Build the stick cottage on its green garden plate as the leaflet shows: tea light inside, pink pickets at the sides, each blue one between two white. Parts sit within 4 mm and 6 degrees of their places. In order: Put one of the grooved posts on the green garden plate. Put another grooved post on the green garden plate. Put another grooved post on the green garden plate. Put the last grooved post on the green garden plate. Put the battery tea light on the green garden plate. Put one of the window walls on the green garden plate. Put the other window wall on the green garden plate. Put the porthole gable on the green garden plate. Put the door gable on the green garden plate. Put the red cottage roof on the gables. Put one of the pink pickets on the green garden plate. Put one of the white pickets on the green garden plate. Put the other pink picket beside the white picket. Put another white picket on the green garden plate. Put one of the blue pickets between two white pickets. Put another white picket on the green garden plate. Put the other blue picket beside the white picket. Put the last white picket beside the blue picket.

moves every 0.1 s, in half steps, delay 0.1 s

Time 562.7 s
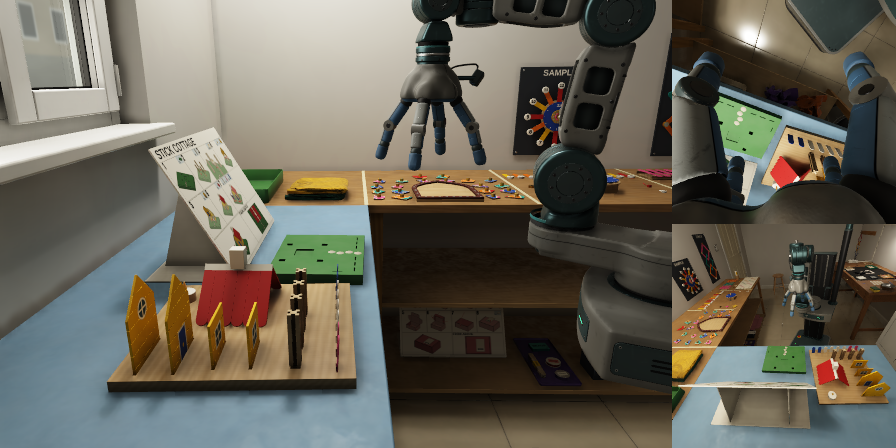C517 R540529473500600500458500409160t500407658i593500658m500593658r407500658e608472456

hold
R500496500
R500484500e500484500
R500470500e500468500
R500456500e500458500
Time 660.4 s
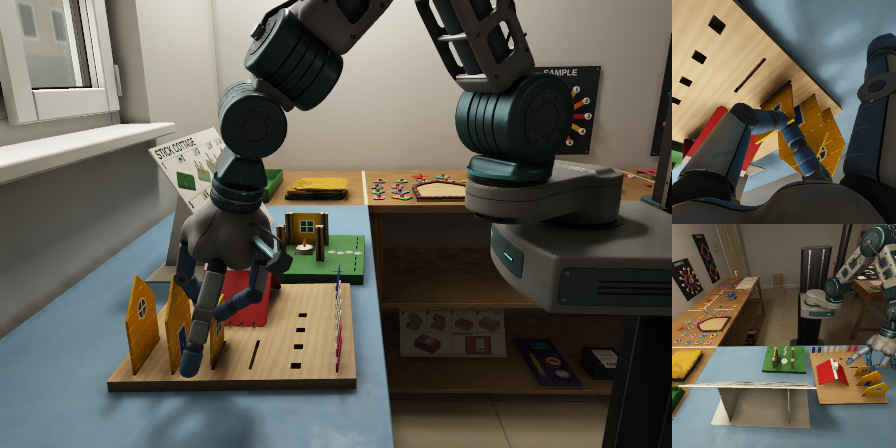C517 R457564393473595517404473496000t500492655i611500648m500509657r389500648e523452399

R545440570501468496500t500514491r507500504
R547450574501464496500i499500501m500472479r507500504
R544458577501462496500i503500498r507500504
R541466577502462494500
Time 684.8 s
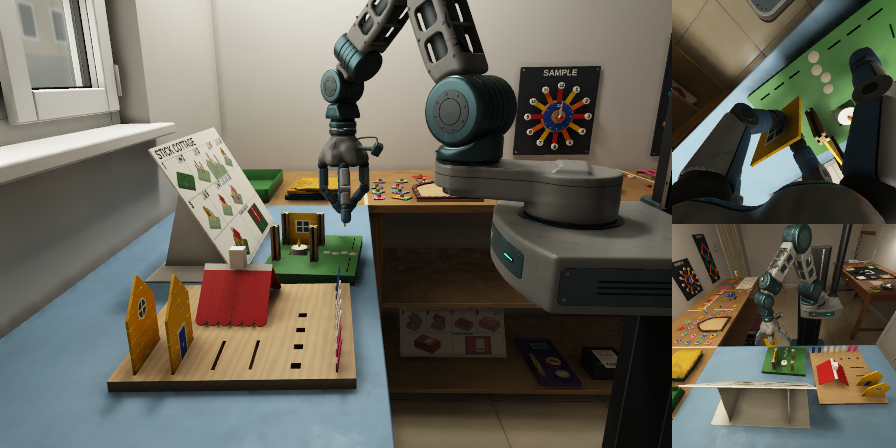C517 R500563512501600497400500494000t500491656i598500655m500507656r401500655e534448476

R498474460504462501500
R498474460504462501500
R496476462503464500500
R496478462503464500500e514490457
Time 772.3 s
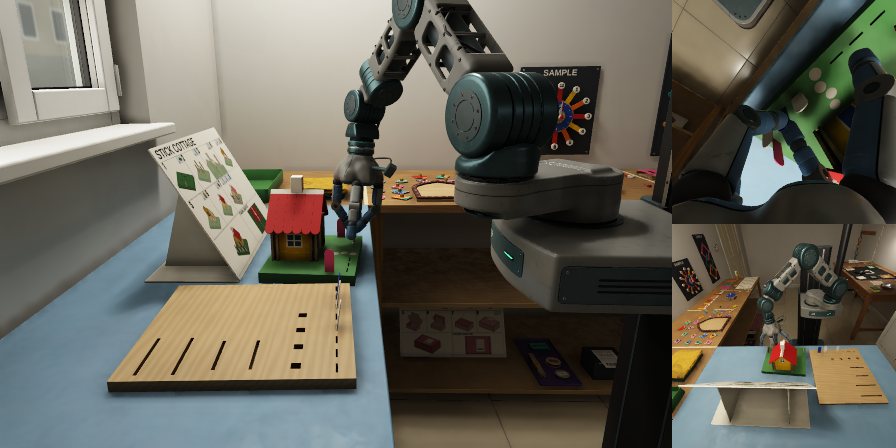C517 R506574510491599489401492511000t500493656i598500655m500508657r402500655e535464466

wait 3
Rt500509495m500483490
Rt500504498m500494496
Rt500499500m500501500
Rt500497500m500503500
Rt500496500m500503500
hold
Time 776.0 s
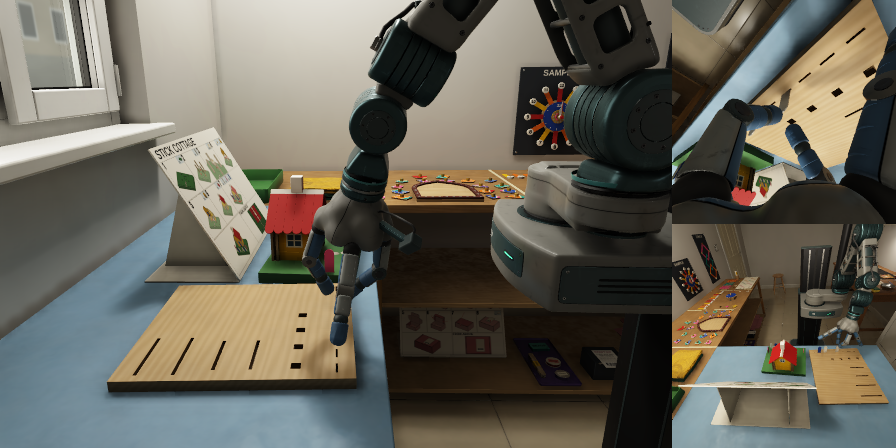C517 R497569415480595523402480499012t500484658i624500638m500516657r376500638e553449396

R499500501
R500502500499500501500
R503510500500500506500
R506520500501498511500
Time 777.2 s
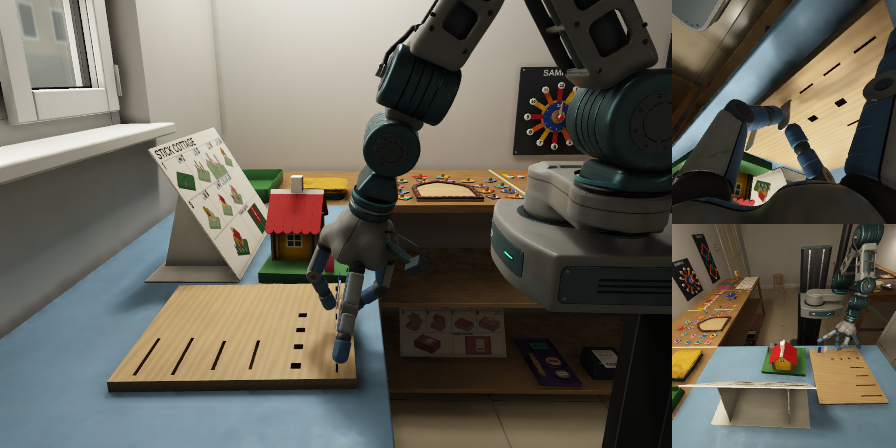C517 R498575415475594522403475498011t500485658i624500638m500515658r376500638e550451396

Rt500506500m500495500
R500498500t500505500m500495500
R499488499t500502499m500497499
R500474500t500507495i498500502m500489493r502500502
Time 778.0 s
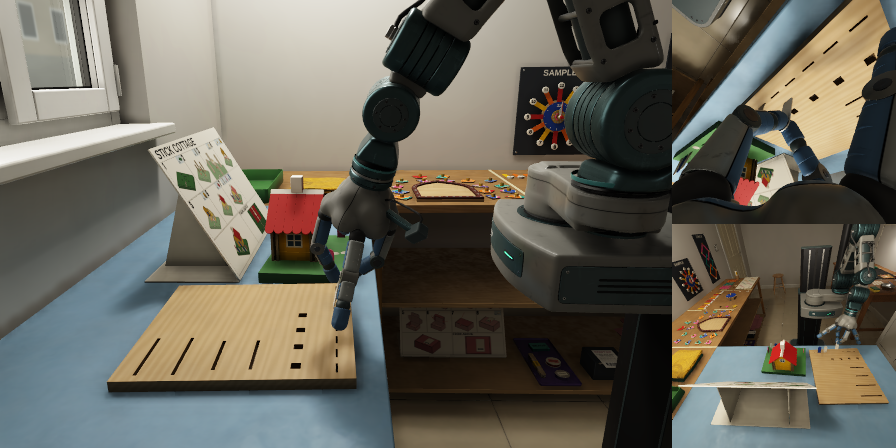C517 R498565417475594522403475499000t500493657i620500642m500508657r380500642e558447397

R506458596500506494500i493500505m500481488r507500505
R508478603500506494500i493500505r507500505
R506496607501506496500i493500505r507500505
R506510604501506496500i493500505r507500505e467510540
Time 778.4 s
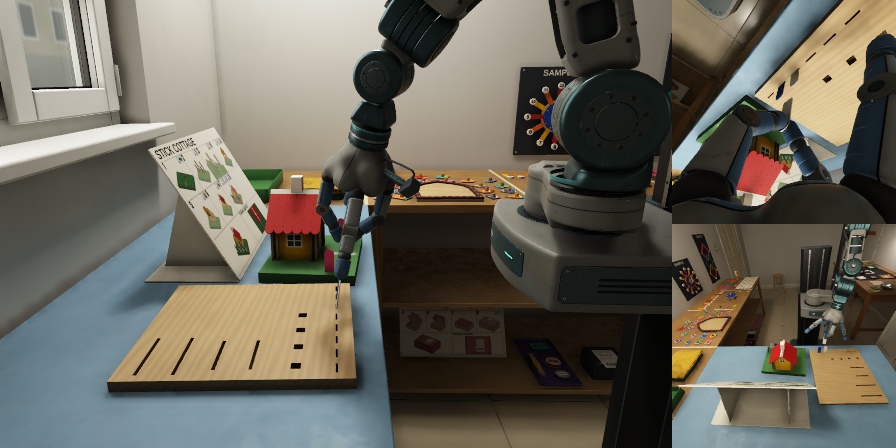C517 R500555437479595523402478502000t500493656i612500648m500508657r388500648e562443403

R508522603498506496500
R509526601498504496500
R508530603501506496500i501500499r499500499
R509534601501506496500
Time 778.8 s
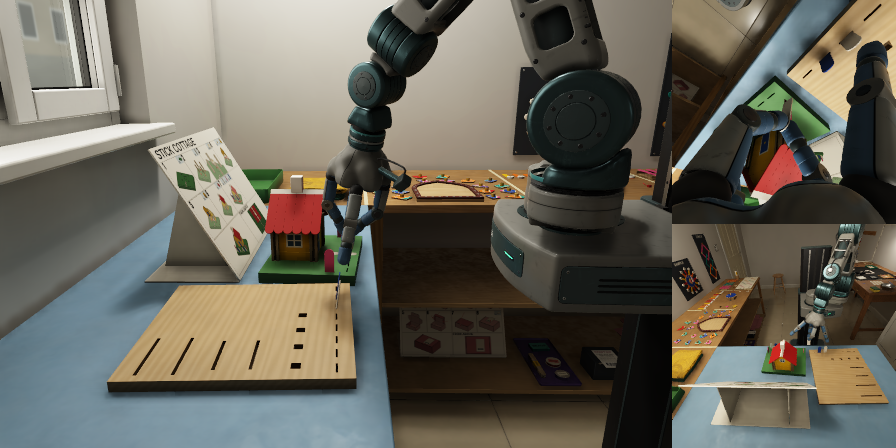C517 R502560462484596523402482506000t500493656i605500653m500508657r395500653e553445413

R508536593501504496500
R504536583500504497500i498500501r502500501
R502530561501504499500t500512493i496500502r504500502
R502520537
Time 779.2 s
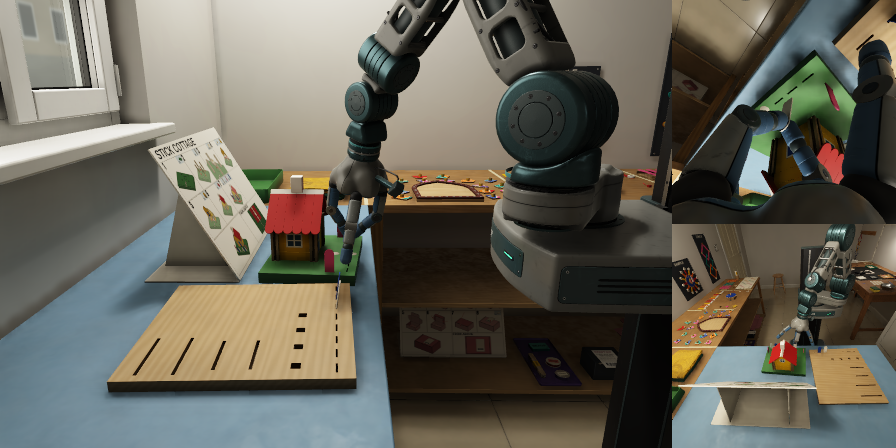C517 R504568481487596523402485510000t500493656i606500652m500508657r394500652e544450428

R501508517501502499500i496500502r504500502
Ri496500502r504500502
hold
hold
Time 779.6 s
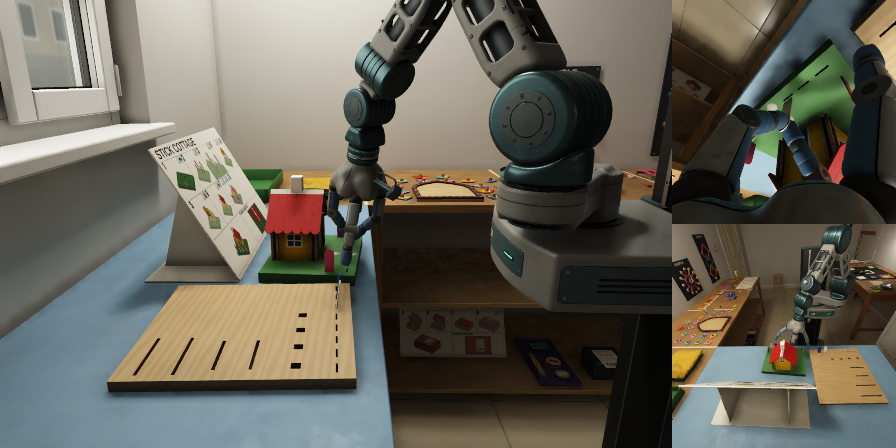C517 R504570484488596524402485511000t500493656i601500654m500508657r399500654e541452432

R500500500i497500501r503500501
hold
R500502500500498497500
R500506500
R497510500500500497500
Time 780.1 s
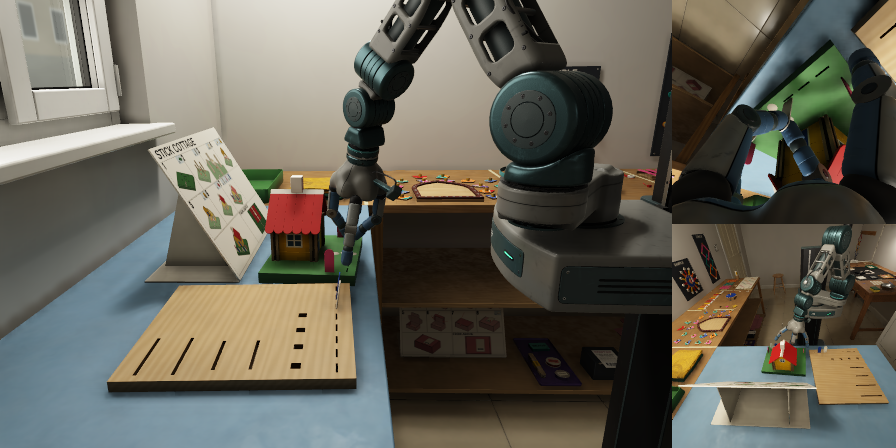C517 R504570484489597524401486510000t500493656i598500656m500508657r402500656e541452432

R499512501500500497500
R500510500
R500500500
R500500500
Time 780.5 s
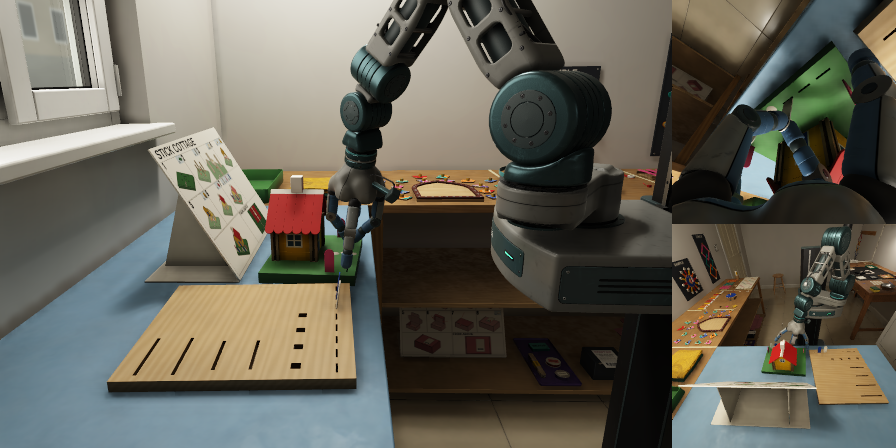C517 R504571484490597524401488510000t500493656i597500656m500508656r402500656e539453433

hold
hold
hold
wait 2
R500496500
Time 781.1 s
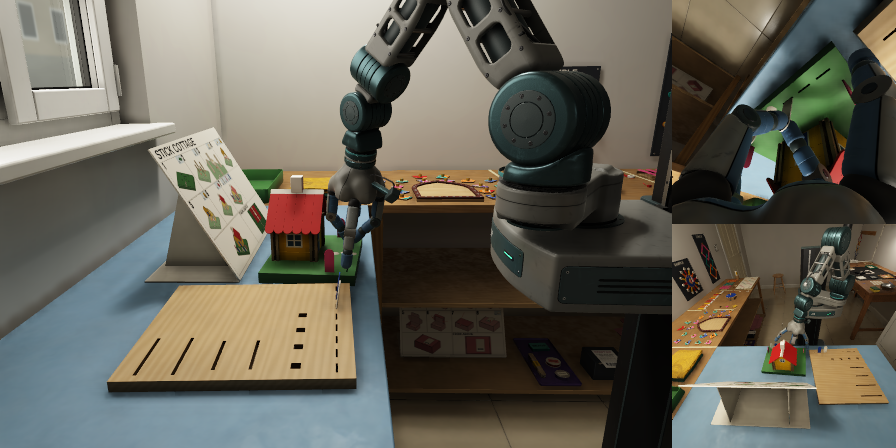C517 R504571484491597524401488510000t500493656i597500656m500508657r402500656e539453433

hold
R503496500
hold
R500504500
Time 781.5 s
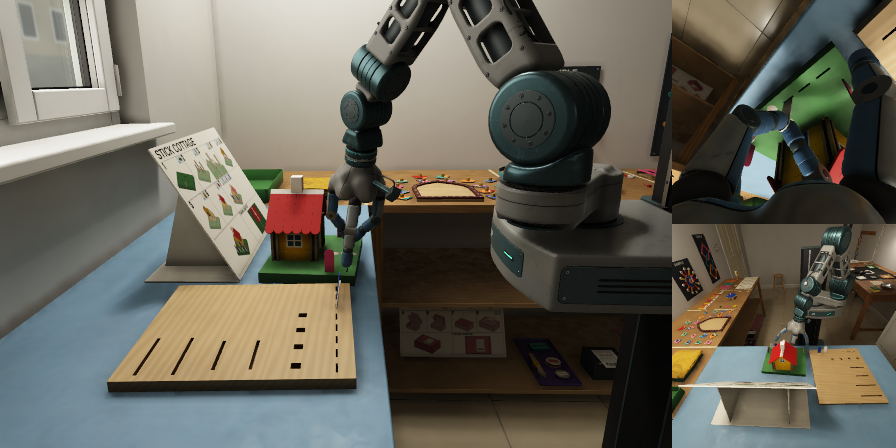C517 R504571484491597524401488510000t500493656i597500656m500508657r402500656e540452433

R500510500
R500512500
R500512500
R500512500
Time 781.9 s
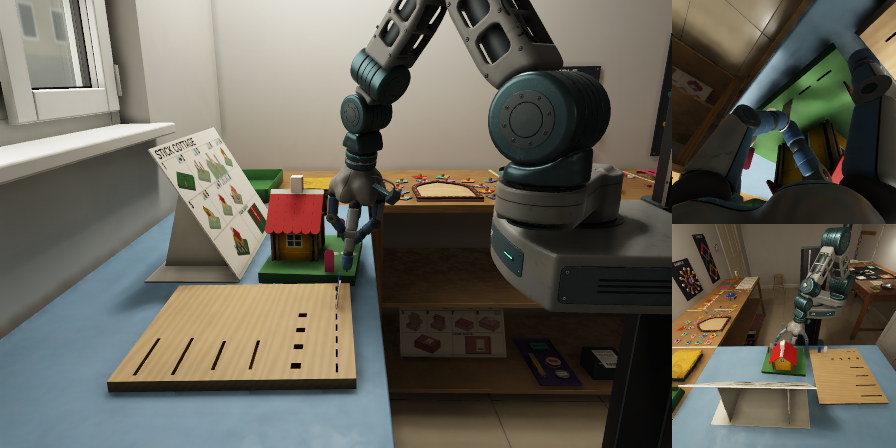C517 R504572484491597524401488510000t500493656i597500656m500508657r402500656e539453434

R500512500
R500510500
hold
R500500500
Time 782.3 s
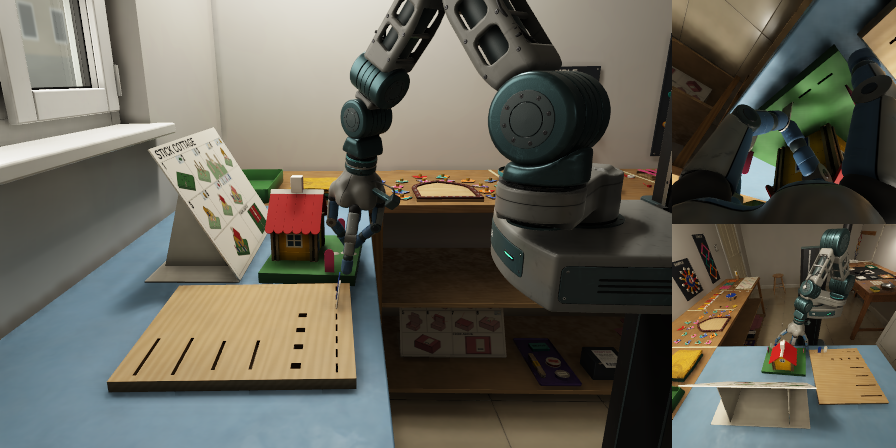C517 R504574484490597524401488510000t500493656i597500656m500508656r402500656e538454435

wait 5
Rt500507497m500489494
Rt500501500m500499500
Rt500498500m500502500
Rt500496499m500504499
Rm500503499
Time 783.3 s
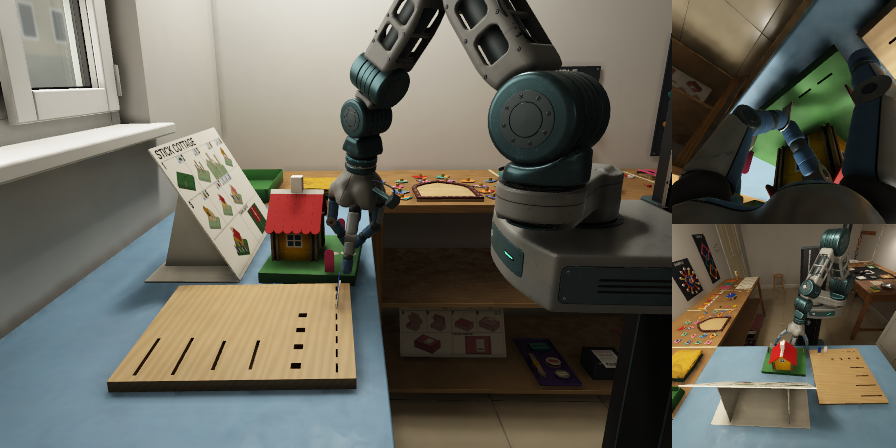C517 R504574484490597524401488510000t500492657i597500656m500509657r402500656e538454435

hold
Rt500498501i509500495r491500496
Rt500498501i517500490m500502501r483500490
R500494500i518500489r482500489
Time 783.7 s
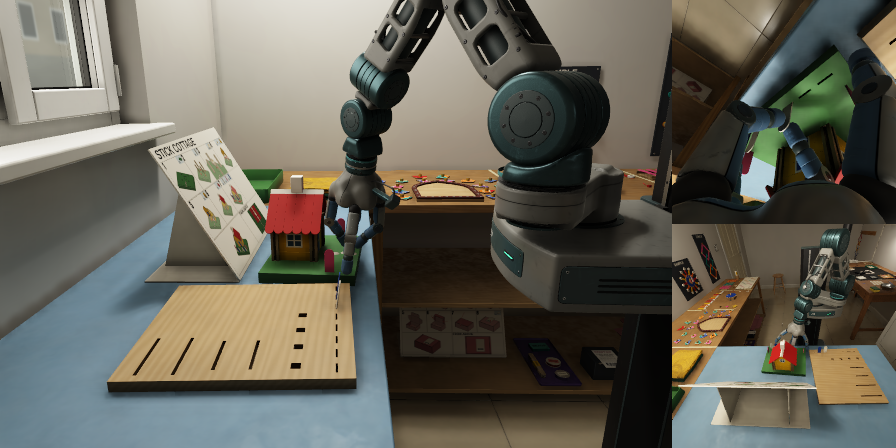C517 R504574484491597524401488510005t500488656i599500655m500512656r401500655e538454435

R499484501i516500489r483500488
R500470497i512500491r488500491
R499458486500498500500r492500493
R498454466t500497500i505500496m500503500
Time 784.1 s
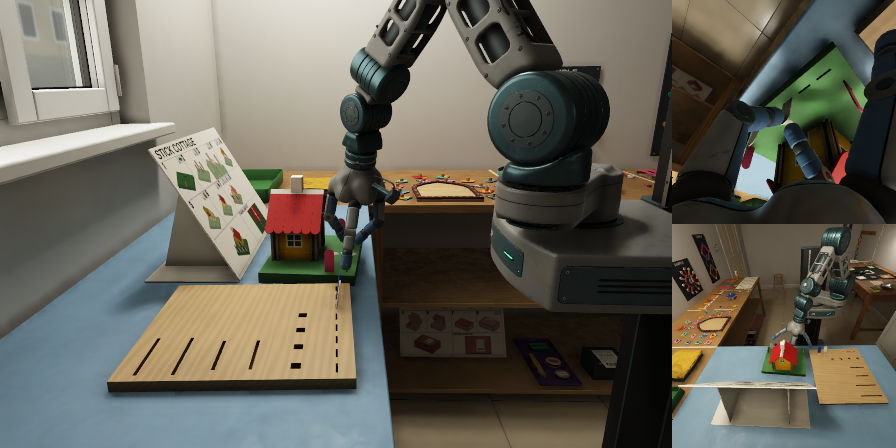C517 R504571484490597524401488510008t500487657i619500643m500513657r381500642e540452433

R492458442499496501500
R488470423499494501500
R486486410500494503500i501500499r499500499
R486502405499494501500
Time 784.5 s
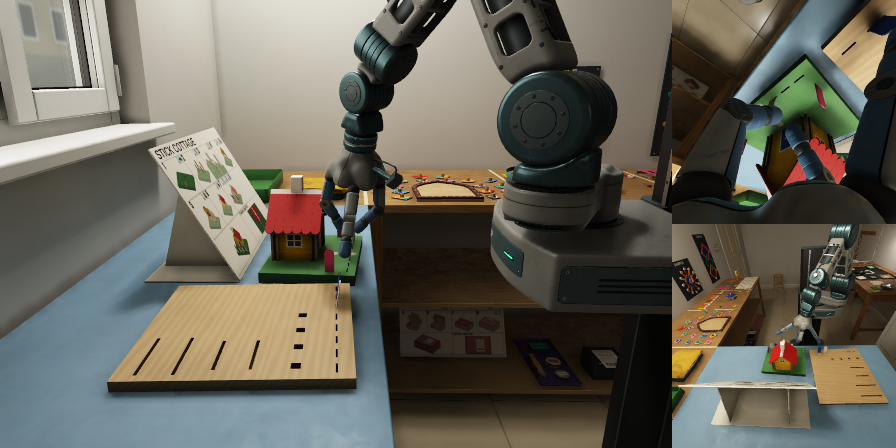C517 R502562473489597523401487507013t500484657i624500639m500516657r377500639e546448422

R486516405499492501500
R485524412501492501500
R487530419501494501500
R490528433499494501500
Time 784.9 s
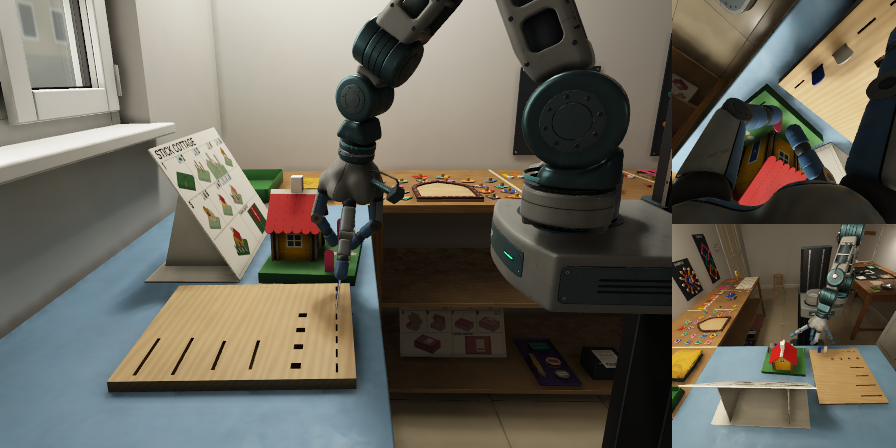C517 R499565453486596523401485502013t500484657i624500638m500516657r376500638e548447413

R492520455
R496510475
R498504490
hold
